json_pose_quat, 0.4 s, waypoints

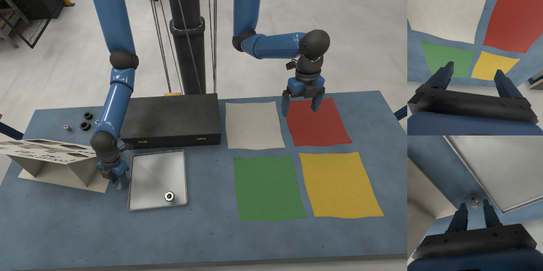R 597 -331 41, 35 -14 -93, 39 92 0, 37. L 446 382 228, 32 11 -94, -2 99 11, 94. Base. Camera 806 29 788, -46 0 -89, 8 100 -4
{"right": {"position": [0.597, -0.331, 0.041], "rotation": [0.188, 0.198, 0.961, -0.036], "gripper": 0.037}, "left": {"position": [0.446, 0.382, 0.228], "rotation": [0.164, 0.000, 0.985, 0.058], "gripper": 0.094}, "base": [0.000, 0.000, 0.000]}

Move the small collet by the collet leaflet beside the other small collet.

{"right": {"position": [0.596, -0.332, 0.023], "rotation": [0.189, 0.197, 0.961, -0.037]}, "left": {"position": [0.445, 0.382, 0.228]}}
